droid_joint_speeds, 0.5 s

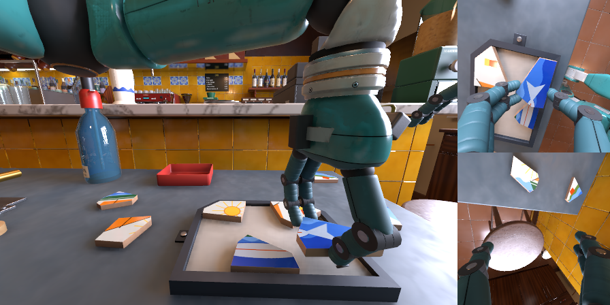R joints 32 92 10 131 77 -94 36, 441 -383 159, 41 -15 -90, 90 24 37, 126, tips 0 -75 146, 12 74 147, -12 74 147. L joints 110 22 -74 108 -97 90 -62, 350 -101 58, 6 -4 -100, -99 -16 -5, 39, tips 0 29 145, 12 -29 147, -12 -27 146. Torso joints 403. Base. Camera 192 2 184, 98 2 -21, 2 -100 0

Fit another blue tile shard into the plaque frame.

[-0.01, 0.00, 0.01, 0.00, 0.00, 0.00, 0.00, 0.00, 0.000, 0.000, 0.000, 0.000, 0.000, 0.000, 0.000, 0.000, 0.000, 0.01, -0.06, -0.02, -0.11, 0.06, 0.03, -0.06, 0.81, 0.000, 0.000, 0.000, 0.000, 0.000, 0.000, 0.000, 0.000, 0.000, 0.000, 0.000, 0.000, 0.000]
